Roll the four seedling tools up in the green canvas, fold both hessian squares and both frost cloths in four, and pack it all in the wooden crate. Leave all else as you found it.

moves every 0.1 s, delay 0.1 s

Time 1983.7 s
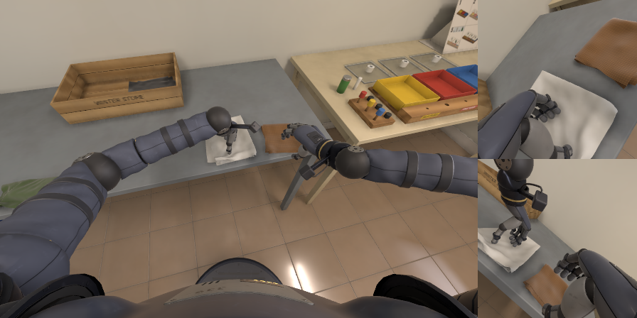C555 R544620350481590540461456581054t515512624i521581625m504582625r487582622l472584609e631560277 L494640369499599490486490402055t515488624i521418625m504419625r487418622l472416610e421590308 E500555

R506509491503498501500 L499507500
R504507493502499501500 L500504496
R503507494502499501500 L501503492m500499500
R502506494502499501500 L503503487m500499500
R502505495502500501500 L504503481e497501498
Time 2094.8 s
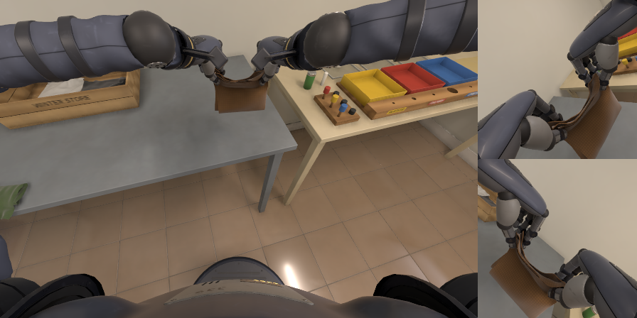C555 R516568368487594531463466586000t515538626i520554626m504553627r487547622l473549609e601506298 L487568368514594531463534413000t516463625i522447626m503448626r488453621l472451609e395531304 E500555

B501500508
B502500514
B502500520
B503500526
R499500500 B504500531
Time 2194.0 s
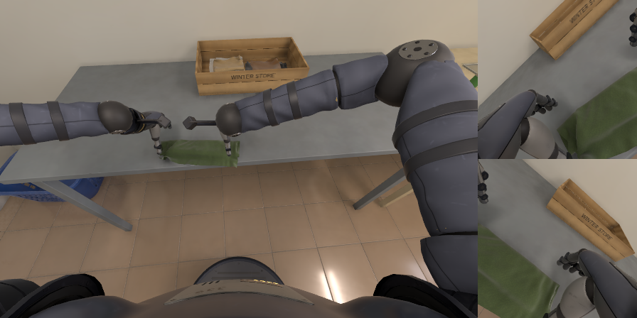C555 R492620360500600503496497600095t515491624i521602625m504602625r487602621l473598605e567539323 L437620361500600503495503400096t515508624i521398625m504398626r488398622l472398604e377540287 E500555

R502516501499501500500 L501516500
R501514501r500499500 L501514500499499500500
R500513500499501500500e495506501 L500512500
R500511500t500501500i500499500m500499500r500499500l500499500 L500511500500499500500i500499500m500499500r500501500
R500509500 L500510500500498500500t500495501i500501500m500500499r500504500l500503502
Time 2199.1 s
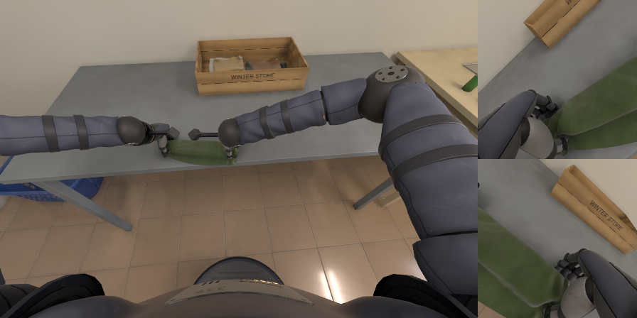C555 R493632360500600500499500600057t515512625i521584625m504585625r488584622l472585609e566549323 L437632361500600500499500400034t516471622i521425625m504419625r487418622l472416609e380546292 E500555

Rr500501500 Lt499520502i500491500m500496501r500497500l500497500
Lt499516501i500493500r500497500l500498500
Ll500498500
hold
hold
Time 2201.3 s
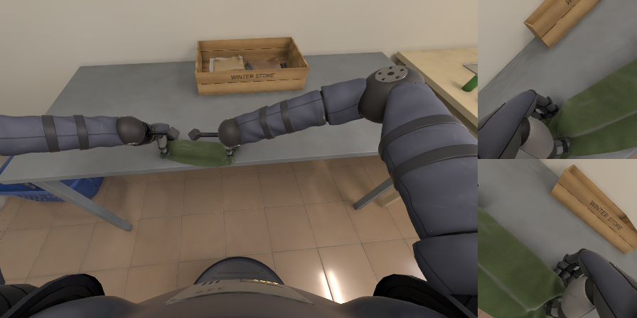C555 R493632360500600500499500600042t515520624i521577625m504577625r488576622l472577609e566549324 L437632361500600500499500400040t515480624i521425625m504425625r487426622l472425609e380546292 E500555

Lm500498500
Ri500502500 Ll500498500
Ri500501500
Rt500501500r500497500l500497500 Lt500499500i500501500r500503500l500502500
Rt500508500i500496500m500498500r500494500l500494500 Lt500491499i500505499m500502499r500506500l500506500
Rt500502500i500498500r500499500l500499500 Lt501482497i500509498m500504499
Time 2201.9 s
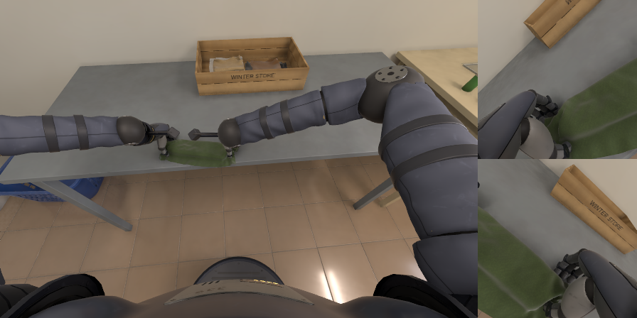C555 R493632360500600500499500600045t515517624i521577625m504577625r488577622l472579609e566549324 L437632361500600500499500400046t515483624i521423626m504423625r487423622l472421609e380546292 E500555

Rt501508499i500496500m500497500r500496500l500497500 Lt502477495i500512498m500506499l500504500
Rt501514497i500493499m500495499r500496500l500496500 Lt501485497i500508499m500506500r500503500l500503500
Rt501512498 Lt500497500i500503500r500505500l500505500
Rt500505499r500496500l501496500 Lt499504502m500503500r500506500l500506500
Rt500499501m500498500r500496500l501496500 Lt499506502i500500501r500505500l500505500
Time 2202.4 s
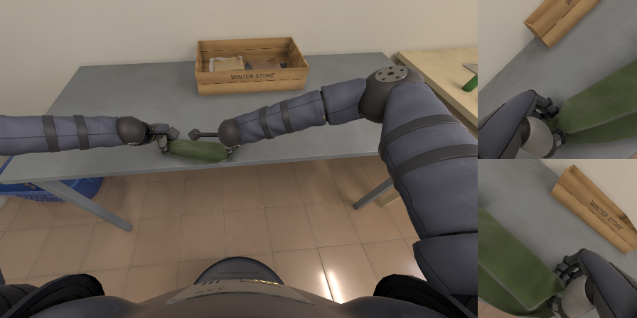C555 R493632360500600500499500600024t516531622i521570625m504571624r488570622l472572609e566549324 L437632361500600500499500400014t516462621i521435624m504430624r487430622l472429609e380546292 E500555

Rt500497501i500499500 Lt499505502i500499501l500503500
Rt500497501r500498500l500498500 Lt500504502m500501501r500502500l500502500
Rm500500501r500498500 Lt500503501r500502500l500502500
Rt500498501l500499500 Lr500502500
Rl500499500 Lm500501500r500502500l500502500
Rl500499500
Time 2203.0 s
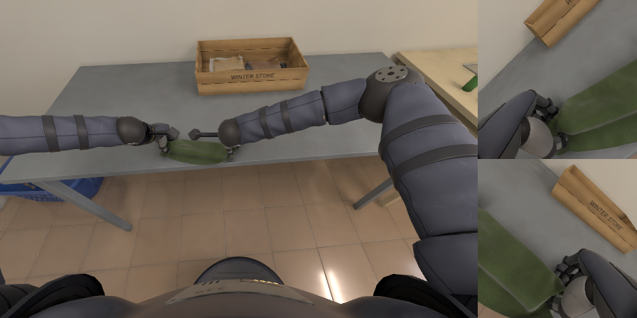C555 R493632360500600500499500600027t515527624i521569625m504570625r488565622l473567609e566549324 L437632361500600500499500400022t515470624i521434625m504432625r487437622l472435609e380546292 E500555

Rt500499500m500499500r500499500l500499500 Lt500501501
Rl500499500
Lt500501500
Rt500499500i500500501r500502500l500501500 Lt500502500i500498501m500499500r500498500l500498500
Rt500497500i500501501m500502500r500505500l500505500 Lt500505500i500496501m500497500r500493500l500493500
Rt500496500i500502500m500503500r500508500l500508500 Lt500507500i500495500m500496500r500490500l500490500
Rt500496500i500502500 Li500495500m500496500
Lm500498500
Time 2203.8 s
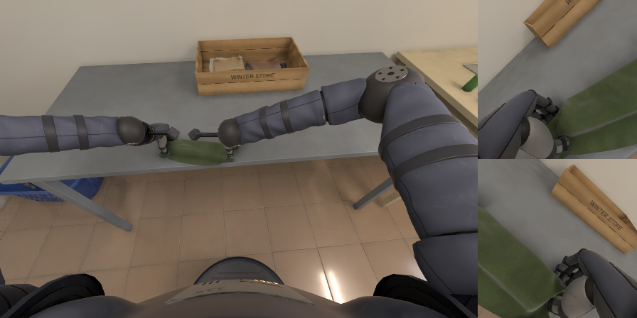C555 R493632360500600500499500600032t515523624i521571625m504571625r488570622l472573609e566549324 L437632361500600500499500400032t515477624i521430625m504429625r487430622l472428610e380546292 E500555

Rt500503500i500497500m500497500r500497500l500497500 Lt500497500i500503500m500503500r500503500l501503500
Rt501510498i500495499m500497499r500494500l500494500 Lt501489498i500505499m500503499r500506500l501506500
Rt502520495i500490497m500495498 Lt502479495i500510498m500505499
Rt502527491i499486496m500493498r500496500l500496500 Lt503473491i500514496m500507498r500504500l500503500
Ll500502500
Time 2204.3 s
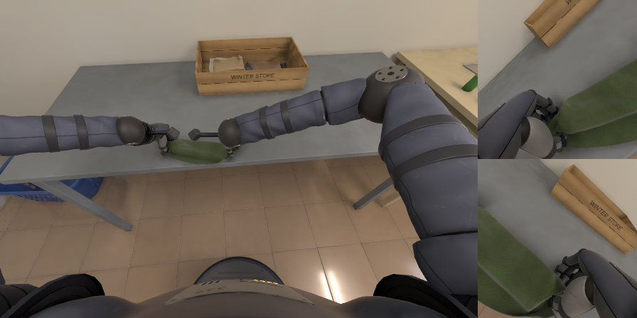C555 R493632360500600500499500600014t515536621i521567624m504566624r488566622l472568609e566549324 L437632361500600500499500400007t517458620i521438623m504434624r487434622l473432610e380546292 E500555

Ri499487497m500496499r500498500l500498500 Lt501488496i500508498m500506499r500503500l500503500
Rt503510496i500489497m500496499r500497500l500497500 Lt501491497i500509498m500504499r500504500l500504500
Rt503508498m500496500r500496500l500496500 Lt501490496m500504499r500504500l500504500
Rt503506499r500496500l500496500 Lt501489495i499511497m500504499r500504500l500504500
Rt502503500i500492498r500496500l500497500 Lt501488495m500505499
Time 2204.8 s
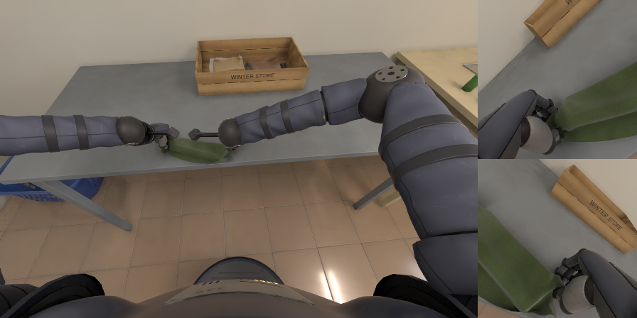C555 R493632360500600500499500600000t515547618i521561624m504560623r488562622l472564609e566549324 L437632361500600500499500400000t517454619i521439624m504439623r487439622l473437610e380546292 E500555

Rt502506498i500490498m500498500l500497500 Li499512496r500502500l500502500
Rt503510496i499488496m500497499r500498500 Lt502487495i500513496m500505499r500502500l500502500
Rt503512495i499487496m500496499r500498500l500498500 Lt502487494
Rr500498500l500498500 Lt502486493m500506498r500502500l500502500
Rt504512495m500496500r500498500 Lt501485493i499514495r500502500
Rt504513494i499486495m500496499r500498500l500498500
Rm500496499r500498500l500498500 Lm501506498l500501500
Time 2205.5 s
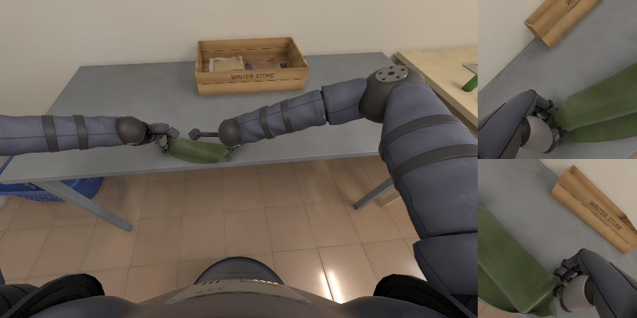C555 R493632360500600500499500600000t514548619i521559625m504556624r488555622l472557609e566549324 L437632361500600500499500400000t516454620i520439625m504441624r487444622l472442610e380546292 E500555

Rt504514494i499485495 Li500515495
Rm501496499 Lt502485493
Rm501495498r500499500l501499500 Lr500501500l500501500
Rt504515493i500484494r500498500l501498500 Lt501484493
Rm500494498 Lm500507497
Ri499484494 Li499515494
Ri498484494 Lt501484492i499516494
Rt504516493r500499500l500499500 Lr500501500l500501500
hold
Rt504516492
Rt504516492i498483493m500494497
hold
R500500501 L501499501
R500498502501500500500 L501498501501501500500
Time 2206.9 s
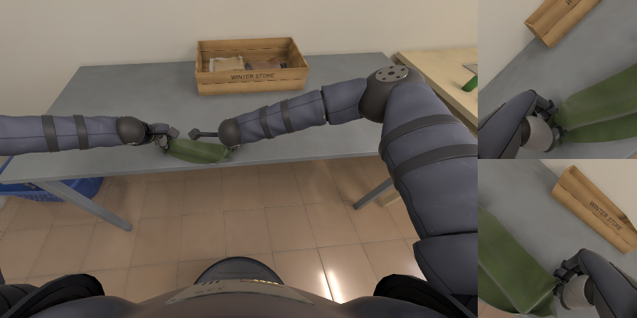C555 R493632360500600500499500600000t513548620i520559626m503556624r488552622l473554609e566549324 L437632361500600500499500400000t517454621i522439625m504441625r487446622l472444610e380546292 E500555

R499496503 L500496503502501500500
R499494503502499500500 L500494503502501500500
R499493503t504509497i500487496m501496499 L500493504502501500500
R499493504502499500500t503502499i500491497m501498499 L500493504502501500500e500494500
R499493504502499500500t503503499r500499500l500499500 L500493504
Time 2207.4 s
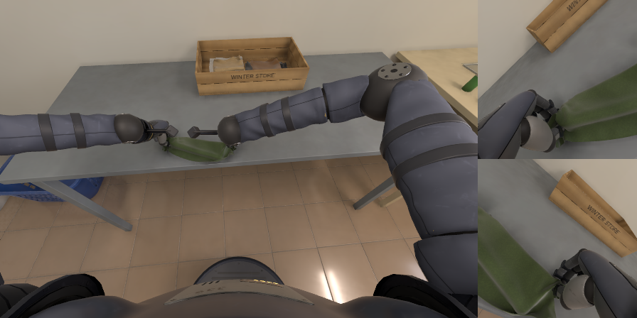C555 R493630361500600503498497600000t514548621i521559626m504556625r488552622l473554609e566548323 L437629363500600503497503400000t517454621i522439625m504441625r487446622l472444610e380546291 E500555

R499494504502499500500i499490497m500497499 L500494504501501500500
R499493505502499500500t502505499 L500494505502502499500
R499493505501498500500t503508497i499489496 L500493505
R499493505501498500500t503511496i499488495m500496498 L500493505502501500500
R500493506502499501500t503513494i499486494m501495497r500499500 L501493505502502500500
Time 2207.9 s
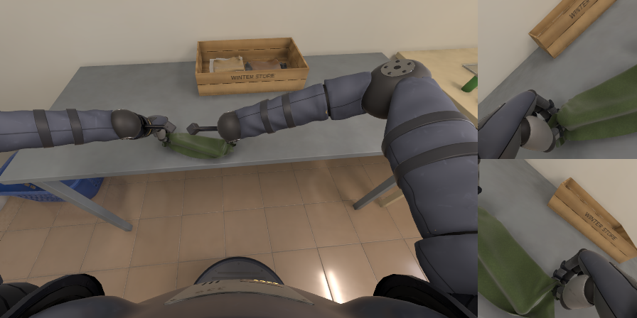C555 R492626365500600506495494600000t514547621i521558626m504555625r488551622l473553609e566546323 L437626366501600507495507400000t517454621i522439625m504441625r487446622l472444610e379544291 E500555

R500494506502499501500t504516493i499485494m501494497 L500494505501502500500
R499495504501498500500t504518491i499483493m501493497 L500495504501501500500
R499496503 L500496503501501500500
R500497502501499500500t504518491 L500497503501501500500
R500498501l500499500 Lt501484492
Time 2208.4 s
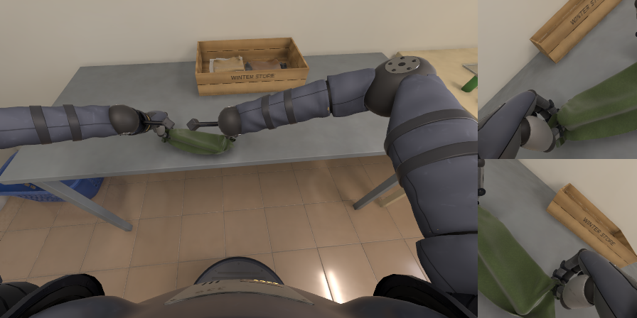C555 R492624367499600509492491599000t514548621i522558626m504555625r488550622l473553609e567545323 L437624368501600509492509401000t517454621i522439625m504441625r487446622l472444610e379544290 E500555

hold
hold
hold
hold
hold
R500500500
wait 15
R500496500501499500500 L500495500501501500500
R500492500503498500500 L501491500503502500500
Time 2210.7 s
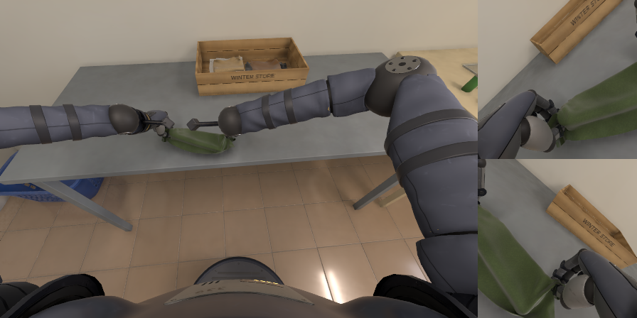C555 R491623367499600510492490599000t514548621i522558626m504555625r488550622l473552609e567545323 L437623368501600509491509401000t517454621i522439625m504442625r487446622l472444610e379543290 E500555

R499490500504498501500 L501490500504502500500
R499491500503498501500e502492499 L501492500503502499500
R500494500e501492499 L500495500
Re500498500 L500498500501501500500e500497499
hold
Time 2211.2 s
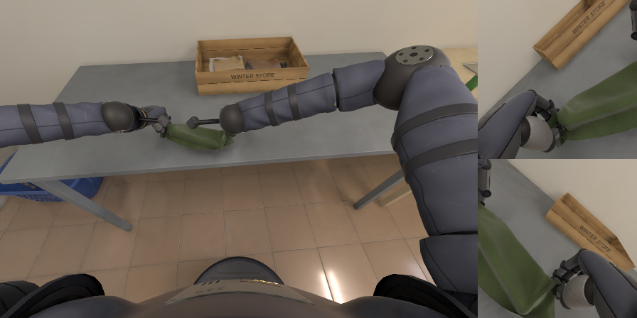C555 R491619367498599514489486598000t514548621i522558626m504555625r488550622l473552609e568541323 L437619369502599514489514402000t518454621i522439625m504442625r487446622l472444610e378542288 E500555

hold
hold
hold
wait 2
B501500500
B508500500
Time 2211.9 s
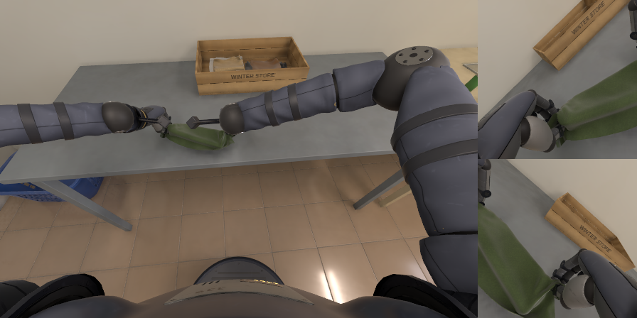C555 R491619368498599514489486598000t514548621i522558626m504555625r488550622l473552609e568541323 L437619369502599514488514402000t518454621i522439625m504442625r487446622l472444610e378542288 E500555

B521500500
R500501503500500500500 B536500500
B547500500
B554500500
B557500500
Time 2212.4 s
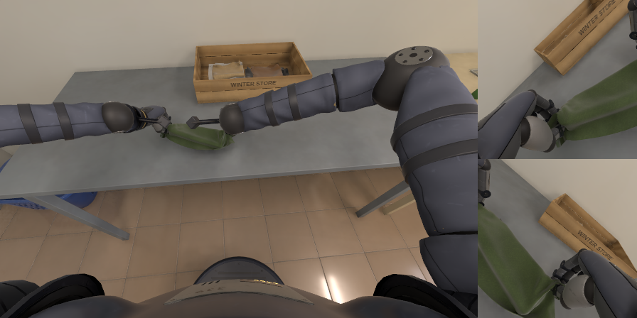C555 R491619368498599514489486598000t514548621i522558626m504555625r488550622l473552609e568541320 L437619369502599514488514402000t518454621i522439625m504442625r487446622l472444610e378542285 E500555

B555500500
B548500500
B538500500
B525500500
B510500500
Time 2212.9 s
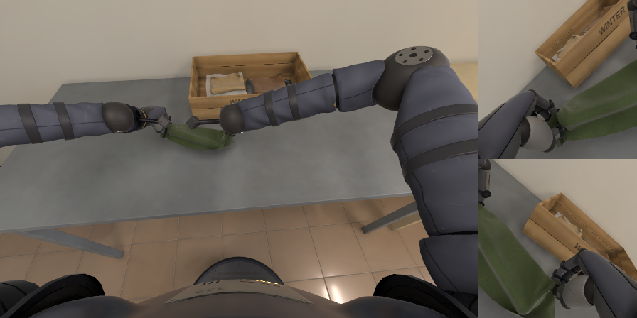C555 R491619367498599513489487598000t514548621i522558626m504555625r488550622l473552609e568541322 L437619368502599514488514402000t518454621i522439625m504442625r487446622l472444610e378542287 E500555

hold
hold
hold
hold
R500501501
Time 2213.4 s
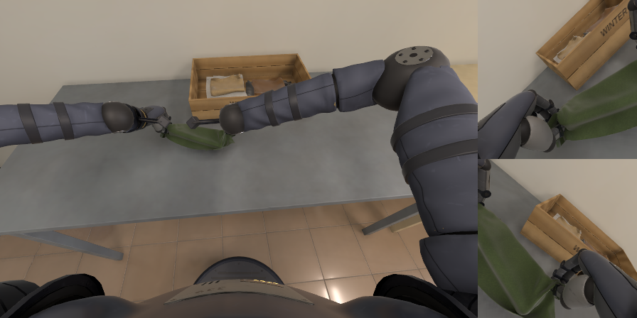C555 R491619368498599514489486598000t514548621i522558626m504555625r488550622l473552609e568541323 L437619369502599514488514402000t518454621i522439625m504442625r487446622l472444610e378542288 E500555

hold
hold
hold
hold
hold
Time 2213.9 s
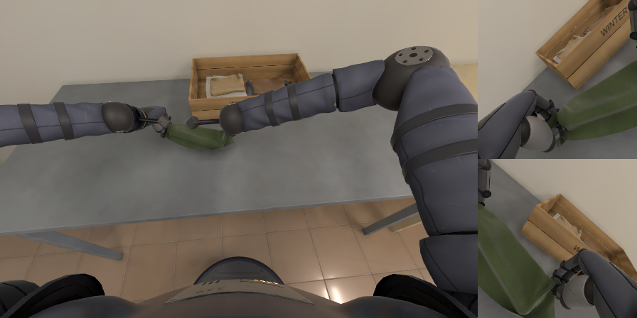C555 R491619368498599514489486598000t514548621i522558626m504555625r488550622l473552609e568541323 L437619369502599514488514402000t518454621i522439625m504442625r487446622l472444610e378542288 E500555

hold
hold
hold
hold
hold
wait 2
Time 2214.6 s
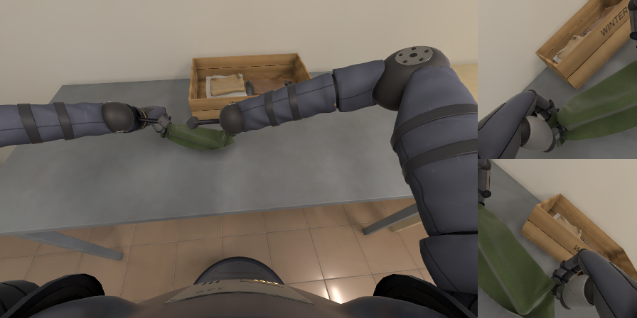C555 R491619368498599514489486598000t514548621i522558626m504555625r488550622l473552609e568541323 L437619369502599514488514402000t518454621i522439625m504442625r487446622l472444610e378542288 E500555

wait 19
R503496500 L503496500
R506492500501499500500 L506492499
R510488501 L510488499501500500500
R513485501501499500500 L513485499
R514484502501499500500 L514484499502500500500
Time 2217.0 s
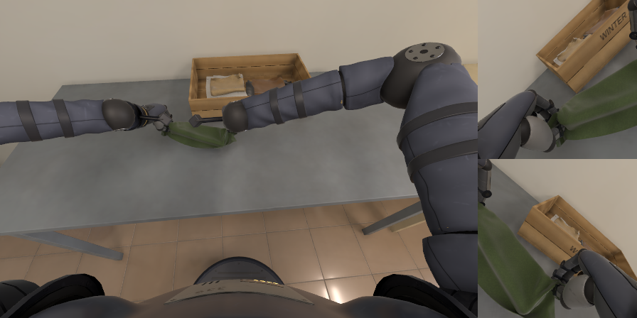C555 R494616368498599515488485598000t514548621i522558626m504555625r488550622l473552609e571539322 L439616369502599515488515402000t518454621i522439625m504442625r487446622l472444610e378541289 E500555

R515485502501498500500 L515484499
R516486502501498501500e517488494 L516485499501500499500
R517485502501498501500 L517486500
R518485502501498500500 L518485500501500500500
R519485502502498500500 L520485499502499500500
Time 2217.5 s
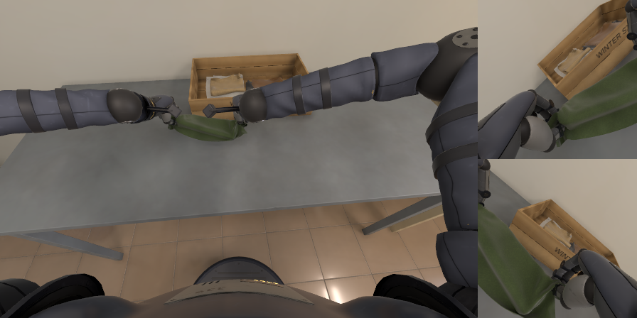C555 R503607369497598517485483597000t514548621i522558626m504555625r488550622l473552609e583533318 L449607369502598517489517402000t518454621i522439625m504442625r487446622l472444610e382538293 E500555

R521485502502498500500 L521484499502499500500e510491510
R522484503501498500500 L522485500e513489512
R523485503501497500500 L523486500501500500500e513492512
R523486503501497501500 L523486500502500500500e514492512
R523487503501498501500 L523486499502499500500
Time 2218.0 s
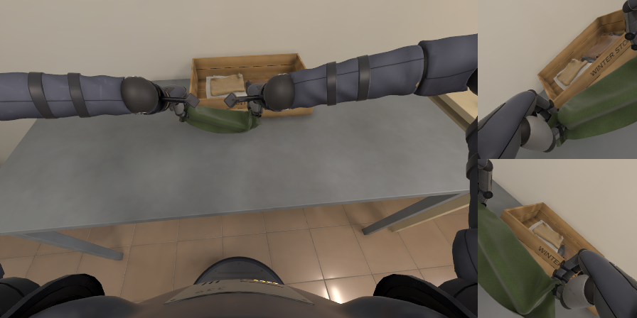C555 R514599371496598520481480596000t514548621i522558626m504555625r488550622l473552609e593529313 L460599369502598520490520403000t518454621i522439625m504442625r487446622l472444610e387534298 E500555

R523486504502498500500 L523487500
R522488503502497500500 L523488500501500500500
R521489503e518494486 L522489501502500499500
R521490504501498500500e516494486 L521490501502499499500
R521491504501497501500e516498486 L521491501502499500500
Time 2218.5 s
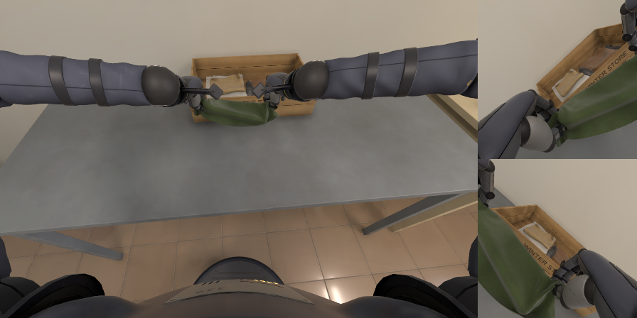C555 R527592373494597522476477594000t514548621i522558626m504555625r488550622l473552609e606526304 L473592369502597523491523403000t518454621i522439625m504442625r487446622l472444610e397530306 E500555

R520492503502498501500e516499486 L520492501
R518493503502499500500 L517493501501499500500
R513495503501499500500 L513495501
R508496502500499500500 L509496500501500500500
R504498501500499500500 L504498500
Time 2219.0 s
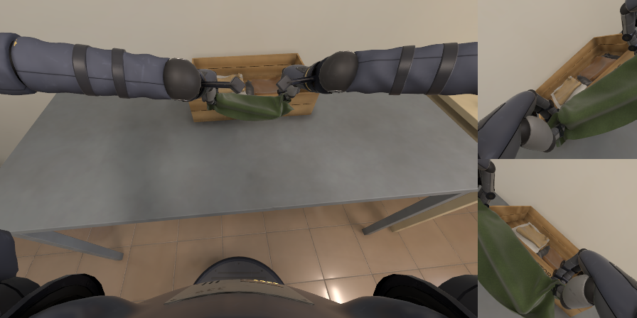C555 R537588375493597524473474593000t514548621i522558626m504555625r488550622l473552609e613525299 L483588370502597525492525404000t518454621i522439625m504442625r487446622l472444610e404528310 E500555

R501499500
hold
hold
hold
B504500500
B516500500
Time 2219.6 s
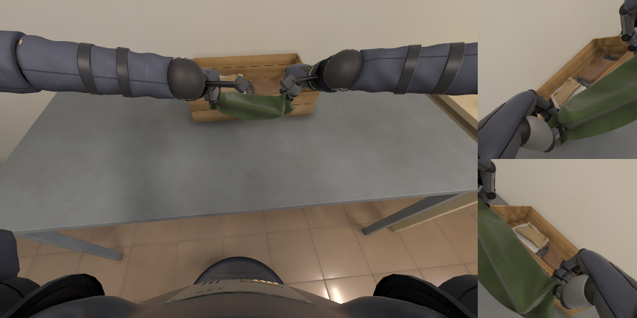C555 R537588375493597525473474593000t514548621i522558626m504555625r488550622l473552609e613526299 L483588370502597526492526404000t518454621i522439625m504442625r487446622l472444610e405528311 E500555

B531500500
Ri498483493 B543500500
B550500501
B549500501
B541500500
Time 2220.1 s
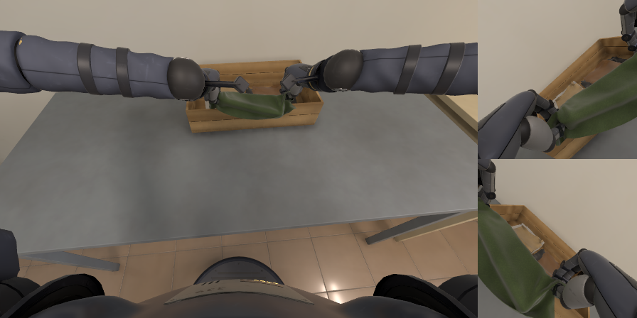C555 R537588375493597524473474593000t514548621i522558626m504555625r488550622l473552609e613526298 L483588370502597526492526404000t518454621i522439625m504442625r487446622l472444610e405528310 E500555

B527500500
B511500500
hold
hold
hold
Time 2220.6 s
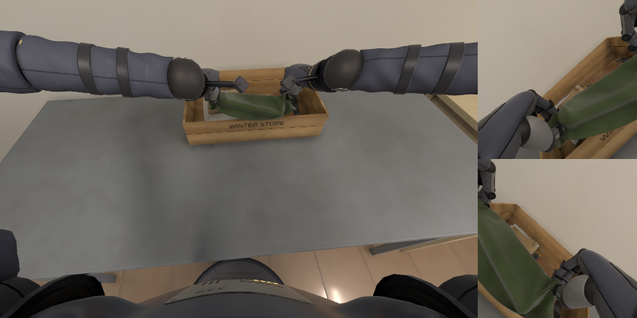C555 R537588375493597524473475593000t514548621i522558626m504555625r488550622l473552609e613525298 L483588370502597526492526404000t518454621i522439625m504442625r487446622l472444610e405528310 E500555

hold
hold
hold
hold
hold
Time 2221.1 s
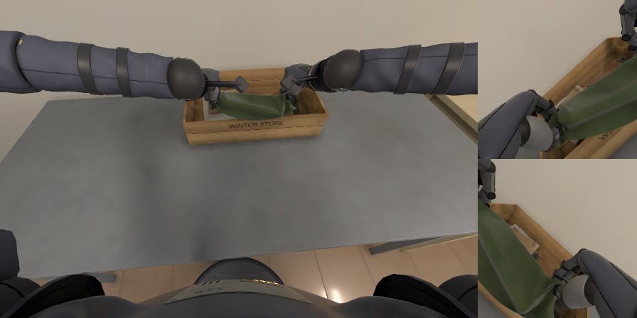C555 R537588375493597524473474593000t514548621i522558626m504555625r488550622l473552609e613526298 L483588370502597526492526404000t518454621i522439625m504442625r487446622l472444610e405528310 E500555

hold
hold
hold
hold
R500499506 L500499506
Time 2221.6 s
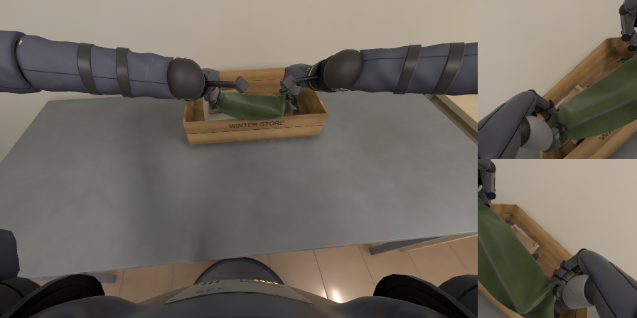C555 R537588375493597524473474593000t514548621i522558626m504555625r488550622l473552609e613526298 L483588370502597526492526404000t518454621i522439625m504442625r487446622l472444610e405528310 E500555

R500500514 L500500513
R499501521500499500500 L500501520
R499500525501499500500 L499500525501500500500
R499499525 L499500525
R499499524501499501500e487499510 L499500524e507501504
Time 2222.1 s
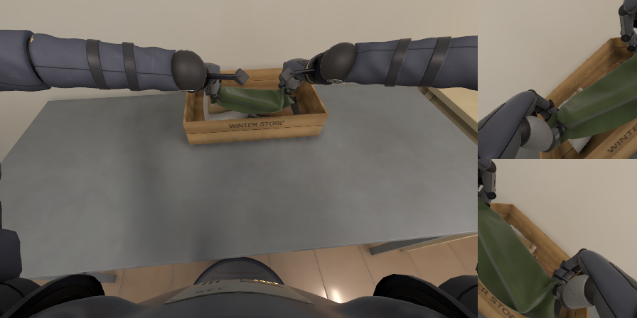C555 R537588384493597525472474592000t514548621i522558626m504555625r488550622l473552609e610526302 L483588378502597526492526404000t518454621i522439625m504442625r487446622l472444610e407529311 E500555

R499500523 L499500523501500499500e508500504
R499500523501500500500 L499500523
R498502523501500500500 L499502522501500500500
R498503523 L498503522
R498506522501500500500 L497507522501500500500
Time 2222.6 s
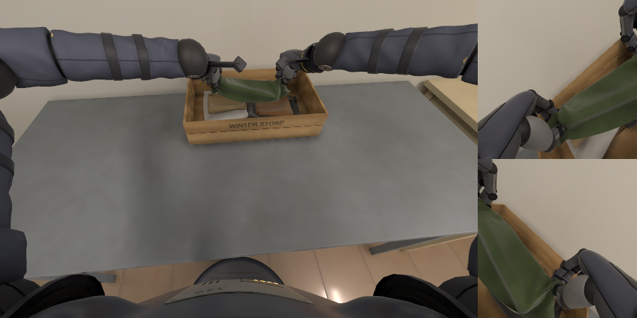C555 R536589399492596526471473592000t514548621i522558626m504555625r488550622l473552609e601527309 L482589393502596527492527404000t518454621i522439625m504442625r487446622l472444610e412532315 E500555

R498509521502500500500 L498509521502500500500
R498512521e485509511 L498512520
R498513519e484508511 L498513519
R498513516 L497514516
R498513513501500501500 L498513513501500499500
